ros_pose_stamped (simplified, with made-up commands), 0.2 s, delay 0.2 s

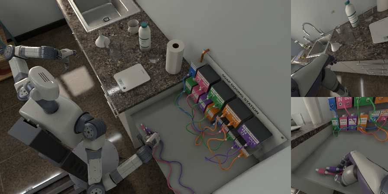R 278 -428 16, 38 55 -74, 82 -57 0, 10, tips 15 29 124, 15 65 126, 6 43 73, -10 40 66, -21 39 59. L 402 198 272, 0 0 -100, -100 0 0, 96, tips 15 12 123, 21 -106 124, 4 -106 125, -13 -107 122, -28 -104 102. Base. Camera -152 -688 1375, 42 26 -87, 47 -88 -4
right_pose: {position: {x: 0.2778, y: -0.4281, z: 0.0164}, orientation: {x: -0.827, y: -0.433, z: -0.318, w: 0.167}}
right_gripper: {position: 0.0099}
right_thumb: {thumb_x: 0.0145, thumb_y: 0.0287, thumb_z: 0.1241}
right_index: {index_x: 0.0153, index_y: 0.0645, index_z: 0.1258}
right_middle: {middle_x: 0.0064, middle_y: 0.0427, middle_z: 0.0729}
right_ring: {ring_x: -0.0100, ring_y: 0.0400, ring_z: 0.0656}
right_little: {little_x: -0.0212, little_y: 0.0395, little_z: 0.0594}
left_pose: {position: {x: 0.4018, y: 0.1985, z: 0.2716}, orientation: {x: 0.707, y: -0.707, z: 0.000, w: 0.000}}
left_gripper: {position: 0.0960}
left_thumb: {thumb_x: 0.0151, thumb_y: 0.0120, thumb_z: 0.1231}
left_index: {index_x: 0.0211, index_y: -0.1057, index_z: 0.1242}
left_middle: {middle_x: 0.0040, middle_y: -0.1062, middle_z: 0.1253}
left_ring: {ring_x: -0.0125, ring_y: -0.1069, ring_z: 0.1215}
left_little: {little_x: -0.0281, little_y: -0.1044, little_z: 0.1022}
base: {forward: 0.0000, left: 0.0000, turn_left: 0.000}

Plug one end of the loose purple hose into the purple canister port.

right_pose: {position: {x: 0.2796, y: -0.4287, z: 0.0224}, orientation: {x: -0.825, y: -0.436, z: -0.317, w: 0.168}}
right_gripper: {position: 0.0119}
right_thumb: {thumb_x: 0.0155, thumb_y: 0.0277, thumb_z: 0.1241}
right_index: {index_x: 0.0150, index_y: 0.0647, index_z: 0.1254}
right_middle: {middle_x: 0.0061, middle_y: 0.0437, middle_z: 0.0743}
right_ring: {ring_x: -0.0100, ring_y: 0.0400, ring_z: 0.0658}
right_little: {little_x: -0.0216, little_y: 0.0387, little_z: 0.0598}
base: {forward: 0.0001, left: 0.0000, turn_left: 0.000}
